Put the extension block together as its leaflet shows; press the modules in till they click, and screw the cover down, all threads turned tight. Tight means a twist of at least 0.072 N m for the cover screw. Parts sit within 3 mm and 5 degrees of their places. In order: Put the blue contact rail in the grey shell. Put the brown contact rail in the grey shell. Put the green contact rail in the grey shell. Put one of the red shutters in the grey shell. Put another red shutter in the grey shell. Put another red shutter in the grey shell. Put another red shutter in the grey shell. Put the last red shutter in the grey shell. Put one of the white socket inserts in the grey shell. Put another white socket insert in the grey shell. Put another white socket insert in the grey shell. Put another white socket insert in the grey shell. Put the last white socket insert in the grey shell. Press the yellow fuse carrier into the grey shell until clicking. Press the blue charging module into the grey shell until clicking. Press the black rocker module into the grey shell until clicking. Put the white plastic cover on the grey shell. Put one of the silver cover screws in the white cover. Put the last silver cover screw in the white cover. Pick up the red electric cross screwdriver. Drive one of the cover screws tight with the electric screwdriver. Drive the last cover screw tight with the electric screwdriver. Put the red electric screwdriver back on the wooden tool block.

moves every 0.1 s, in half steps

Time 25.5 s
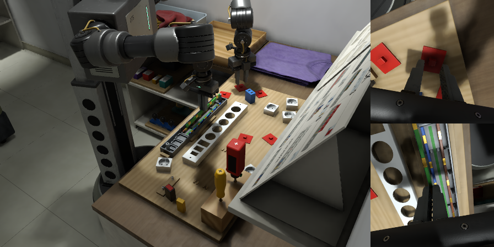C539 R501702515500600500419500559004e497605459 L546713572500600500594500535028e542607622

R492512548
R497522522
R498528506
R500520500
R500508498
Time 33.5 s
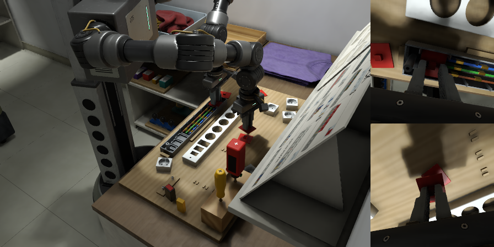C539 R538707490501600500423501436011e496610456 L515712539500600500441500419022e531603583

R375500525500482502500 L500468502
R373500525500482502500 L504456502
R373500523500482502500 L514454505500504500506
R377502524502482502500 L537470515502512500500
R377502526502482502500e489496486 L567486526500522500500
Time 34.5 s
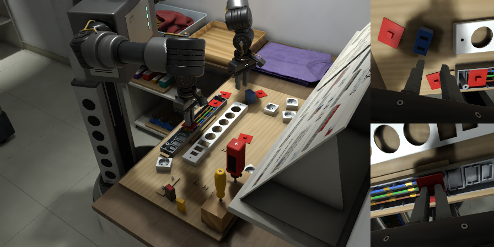C539 R487708500501600500441501419011e491608447 L546704551500600500416500445028e536598600

L616506544500538498500e522538545
L599522540500534498500e519546531
L577538531500528498500e515554515
L545548518500518500500e510548502
L522542509
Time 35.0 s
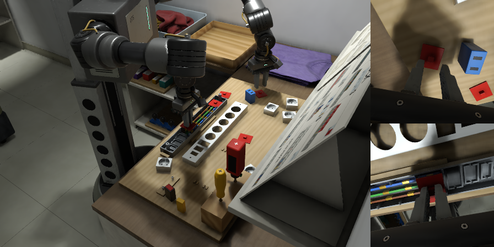C539 R487708500500600500441500419011e491609447 L565711558499600500406499465028e541608607

L506526502
L500510500
L498502500500500498500
hold
L500500500
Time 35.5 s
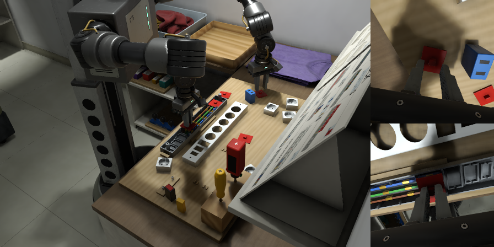C539 R487708500500600500441500419011e491609447 L565713559500600500406500465028e541611606

R500502500 L500502498
R500508502 L498508498
R500518502 L498516500e504522504
R500524500 L500524500e504528502
R502524500 L500524502e504528504
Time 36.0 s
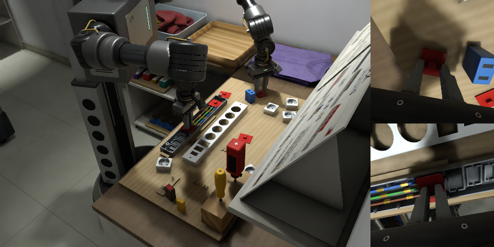C539 R487712500500600500441500419011e492611448 L565716558500600500406500465028e541614606

R500518500 L500520500
R500510500 L500510500
hold
hold
hold
L500502500500500500472
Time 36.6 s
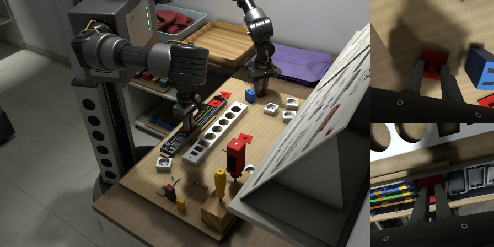C539 R487714500500600500441500419011e492614448 L565718558500600500406500465028e542617606

hold
hold
hold
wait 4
R500500502500500500511
hold
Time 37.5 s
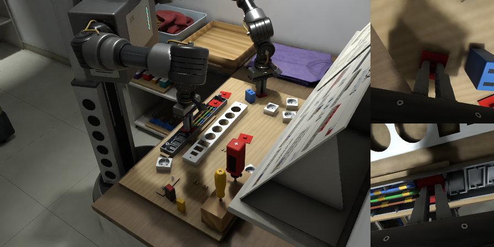C539 R487714500500600500441500419011e492614448 L565719558500600500406500465011e542617606

hold
hold
R498492500 L498492500
R498478500 L498476500
R508470498 L494452498
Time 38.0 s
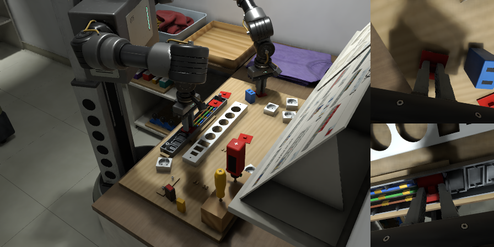C539 R487712500500600500441500419022e492613448 L565717558500600500406500465011e542616607

R522472495500498500500 L486426493500496500500
R546482488500496500506 L467424483500490500500
R577492481500492500500 L439440468500482500500
R603498476500490500500 L412466455502474502500
R617500472500488500500e502496504 L398486448502470502500
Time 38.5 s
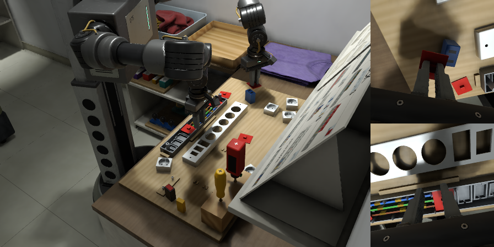C539 R500708497500600500445500416028e490609445 L554703553501600500410501455011e540606607

R621500470500488500500e509492516 L390496444500468502500
R623500472500488498500e515496523 L388502444500466500500
R621502472500488498500 L386502444500466500500
R617506472500488498500 L384500442500466500500
R597514476498490500500 L388504442500466502500
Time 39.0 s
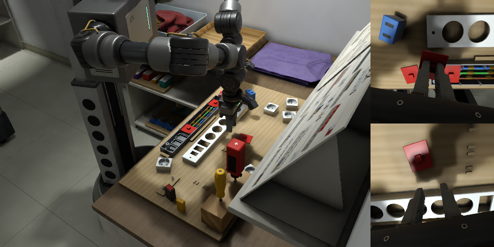C539 R529709491499600501454500411028e493609451 L528702539501600500426501433011e537608594

R571524485498492498500 L392514444500468502500
R542526492 L410524455500472502500
L433532468500480500500
L461530481500488500500
L482518491
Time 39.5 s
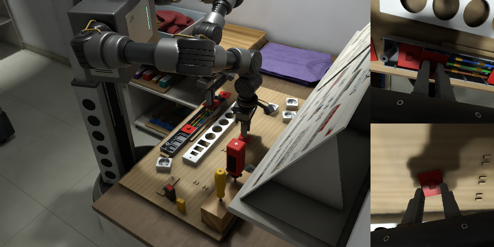C539 R539713488500600500457500410028e497613455 L509708529500600500441500419011e532615580

hold
hold
hold
R500506500 L500506500
R500512500 L500512500
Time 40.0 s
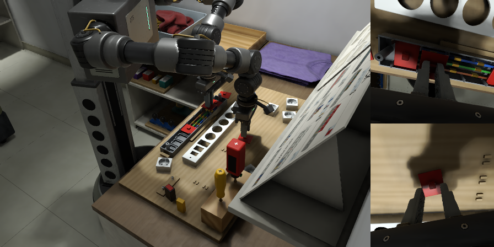C539 R539713488500600500457500410028e497613455 L508709529500600500442500419011e532616579

R500522500 L500520500
R500526500 L500524500
R500522500 L500522500
R500514500 L500514500
L500506500
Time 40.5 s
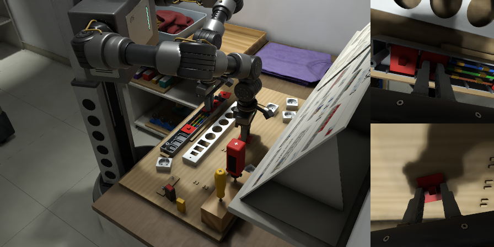C539 R539718488500600500457500410028e497617456 L508714529500600500442500419011e532619579

hold
hold
R500502500500500500472
hold
hold
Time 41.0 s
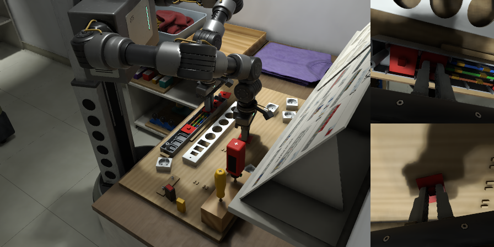C539 R539718488500600500457500410011e497617456 L508714529500600500442500419011e532620579

hold
hold
hold
L500500500500500500511
hold
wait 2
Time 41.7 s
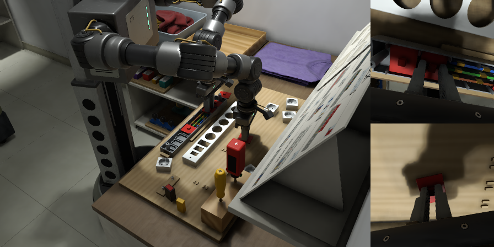C539 R539718488500600500457500410011e497617456 L508714529500600500442500419022e532620579

R500492500 L500492500e498486498
R500480500 L500476500
R494460504 L504460508500498500500
R482442509 L509450520500496500500
R461442521500504500500 L524456543500492500506e516456545
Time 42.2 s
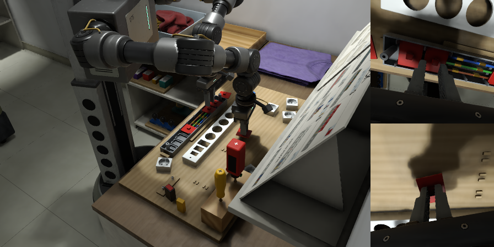C539 R537710489501600500457500410011e496612455 L509707531500600500443500418022e532614581

R435462532500508502500e483468481 L541472570500488500500e527464571
R412484543500510502500e485482481 L553490592500482500500e537480593
R398494548500512502500e490492488 L562498604500480500500
R392498552500512502500e494496490 L560510602500480500500
R390500554502512502500e502504504 L553528590500482500500
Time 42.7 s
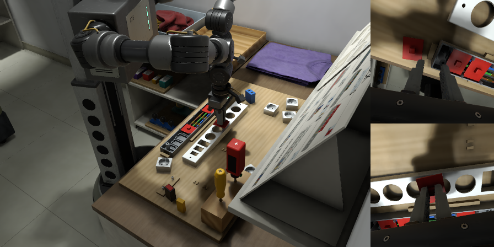C539 R515707500500600500449500414011e493608451 L522705553500600500455500411028e540609602

R392500552502512502500e508502512 L538542567500486500500
R396502548500512502500e515502525 L525544541
R414504541500510500500 L511534518
R439510530500508500500 L504516506
R463510517
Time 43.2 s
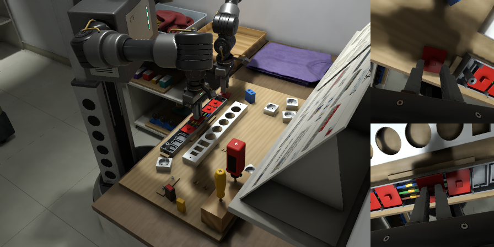C539 R495708509501600500441500419011e496609456 L526713561500600499460500409028e542615612

R484508507
R494502502
hold
L500500500
R500502500
R500506500 L500506498
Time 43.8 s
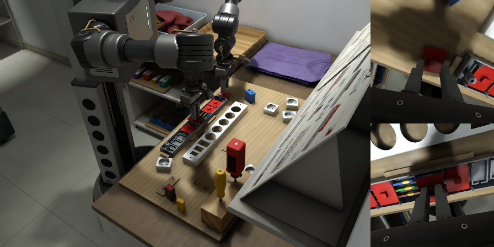C539 R494709510500600500441500419011e497610457 L526713561501600500460500409028e542615612

R500514500 L500512498
R500520500 L500522498
R500524500 L500526500
R500520500 L498522500
R500514502 L498514500
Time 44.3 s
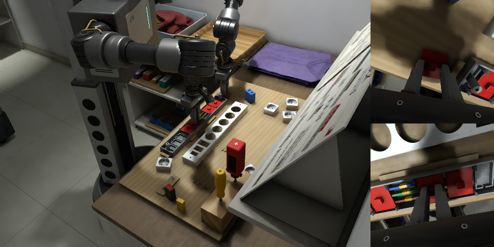C539 R494713510500600500441500419011e498614457 L526718560500600500459500409028e543619611

L500506500
R500502500
hold
L500500500500500500472
hold
L500502500
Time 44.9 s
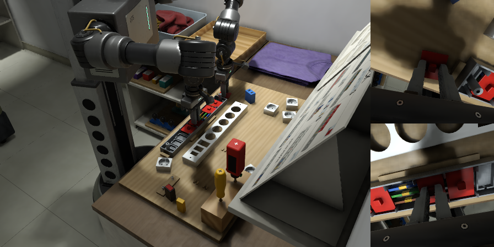C539 R494714510500600500441500419011e498615457 L526718560500600500460500409022e543620611

hold
hold
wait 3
R500500500500500500511
hold
hold
